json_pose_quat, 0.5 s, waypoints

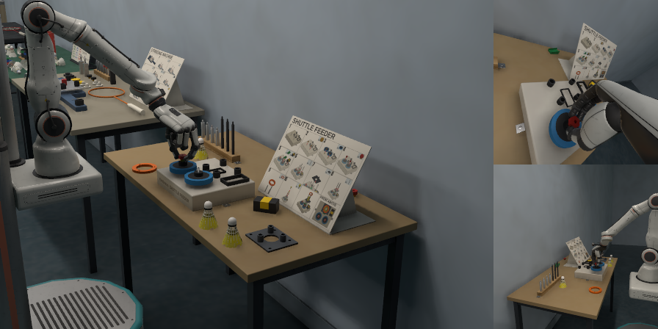R 473 -149 128, -1 0 -100, 63 -78 0, 21, tips 22 46 175, 33 88 177, 8 88 177, -14 57 86, -30 57 78. Base. Camera -449 -2086 875, 49 80 -35, 85 -53 0
{"arm": {"position": [0.473, -0.149, 0.128], "rotation": [0.000, 0.943, 0.334, -0.004], "gripper": 0.021, "thumb": [0.022, 0.046, 0.175], "index": [0.033, 0.088, 0.177], "middle": [0.008, 0.088, 0.177], "ring": [-0.014, 0.057, 0.086], "little": [-0.030, 0.057, 0.078]}, "base": [0.000, 0.000, 0.000]}

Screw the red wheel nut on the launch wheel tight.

{"arm": {"position": [0.474, -0.149, 0.128], "rotation": [0.000, 0.993, 0.119, -0.002], "gripper": 0.006, "thumb": [0.023, 0.061, 0.171], "index": [0.032, 0.083, 0.175], "middle": [0.009, 0.081, 0.174], "ring": [-0.015, 0.060, 0.080], "little": [-0.030, 0.059, 0.073]}}
